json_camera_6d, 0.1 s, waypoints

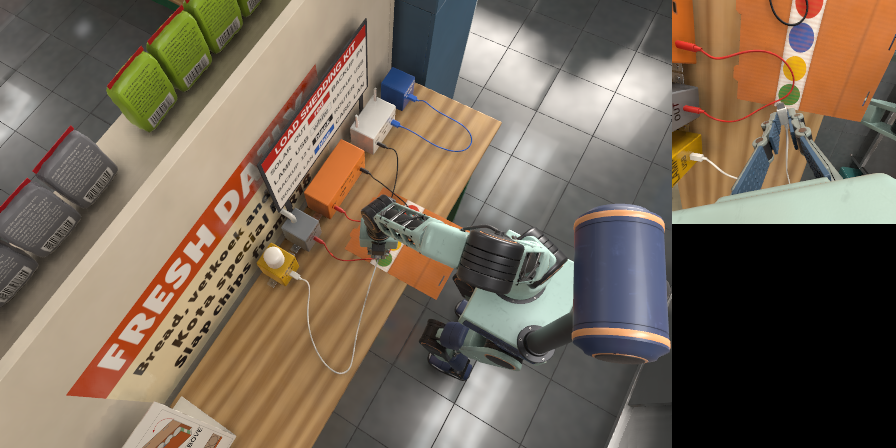R 118 80 1409, 6 37 93, 99 6 -9, 15. Base. Camera 1451, -7 -36 -93
{"arm": {"position": [0.118, 0.080, 1.409], "rotation": [0.089, -0.927, 0.363, 0.994, 0.060, -0.092], "gripper": 0.015}, "base": [0.000, 0.000, 0.000]}

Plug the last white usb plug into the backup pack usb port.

{"arm": {"position": [0.093, -0.006, 1.446], "rotation": [-0.447, -0.823, 0.349, 0.892, -0.437, 0.113], "gripper": 0.008}, "base": [0.000, 0.000, 0.000]}
